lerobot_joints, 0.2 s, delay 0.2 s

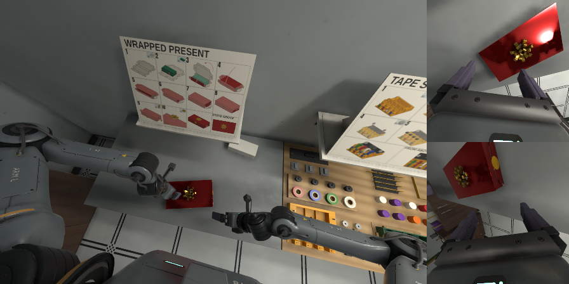R joints 44 50 -105 129 -28 -33 -54, 172 -46 134, -4 54 -84, 14 -83 -54, 94. L joints 70 56 -114 137 -65 -39 -41, 229 227 165, 5 -3 -100, -43 -90 0, 94. Torso joints 581. Base. Camera 216 14 889, 37 9 -92, 24 -97 0
{"right_j1.pos": 44.2, "right_j2.pos": 50.1, "right_j3.pos": -104.8, "right_j4.pos": 129.3, "right_j5.pos": -28.1, "right_j6.pos": -33.3, "right_j7.pos": -54.0, "right_grip.pos": 100, "left_j1.pos": 69.9, "left_j2.pos": 56.0, "left_j3.pos": -113.7, "left_j4.pos": 136.8, "left_j5.pos": -65.5, "left_j6.pos": -38.8, "left_j7.pos": -41.1, "left_grip.pos": 100, "t1.pos": 581.0, "forward.pos": 0.0, "left.pos": 0.0, "turn_left.pos": 0.0}

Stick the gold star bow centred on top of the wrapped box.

{"right_j1.pos": 44.2, "right_j2.pos": 50.0, "right_j3.pos": -104.8, "right_j4.pos": 129.3, "right_j5.pos": -28.1, "right_j6.pos": -33.3, "right_j7.pos": -54.0, "right_grip.pos": 100, "left_j1.pos": 70.9, "left_j2.pos": 59.7, "left_j3.pos": -113.4, "left_j4.pos": 138.0, "left_j5.pos": -65.5, "left_j6.pos": -37.7, "left_j7.pos": -43.7, "left_grip.pos": 100, "t1.pos": 581.0, "forward.pos": -0.2, "left.pos": 0.0, "turn_left.pos": 0.0}
